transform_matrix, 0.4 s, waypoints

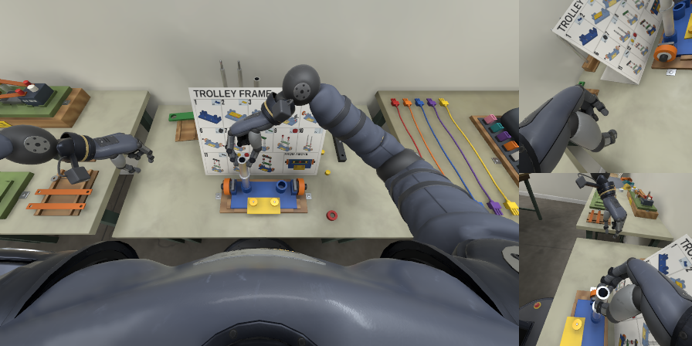R 354 45 207, -45 12 -89, 27 96 -1, 16, tips 16 29 124, 24 60 125, 6 61 125, -10 43 56, -22 42 51. L 380 349 143, 0 0 -100, -76 64 0, 17, tips 15 -25 124, 15 -69 126, 6 -44 74, -10 -40 66, -22 -39 59. Base. Head 0 63. Camera 113 0 610, 45 0 -89, 0 -100 0
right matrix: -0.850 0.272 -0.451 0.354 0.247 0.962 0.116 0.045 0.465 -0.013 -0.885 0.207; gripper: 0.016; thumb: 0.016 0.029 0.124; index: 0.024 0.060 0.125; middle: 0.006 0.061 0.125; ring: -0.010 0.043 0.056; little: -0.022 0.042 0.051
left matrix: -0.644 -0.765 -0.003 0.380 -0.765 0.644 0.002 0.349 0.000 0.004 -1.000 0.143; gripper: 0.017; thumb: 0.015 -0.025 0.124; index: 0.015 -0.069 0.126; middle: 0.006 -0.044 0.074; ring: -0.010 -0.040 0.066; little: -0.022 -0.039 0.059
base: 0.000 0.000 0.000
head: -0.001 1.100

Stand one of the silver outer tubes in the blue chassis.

right matrix: -0.850 0.272 -0.452 0.354 0.247 0.962 0.115 0.045 0.466 -0.014 -0.885 0.196; gripper: 0.002; thumb: 0.017 0.043 0.120; index: 0.023 0.052 0.123; middle: 0.006 0.054 0.122; little: -0.021 0.041 0.051
left index: 0.015 -0.069 0.125; ring: -0.010 -0.040 0.065; little: -0.021 -0.039 0.059
